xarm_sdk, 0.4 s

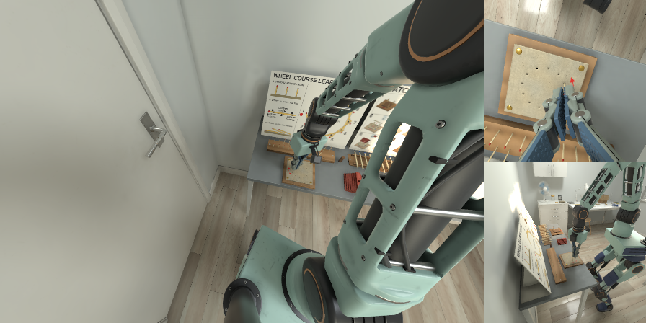R 396 140 74, 1 0 -100, -71 70 -1, 1. Camera -19 168 647, 48 26 -84, 47 -88 0
arm.set_servo_cartesian([396.1, 139.9, 73.5, -179.6, 0.1, -134.5])
arm.set_gripper_position(7)

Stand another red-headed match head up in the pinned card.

arm.set_servo_cartesian([396.5, 140.1, 65.1, -179.7, 0.0, -134.5])
arm.set_gripper_position(0)
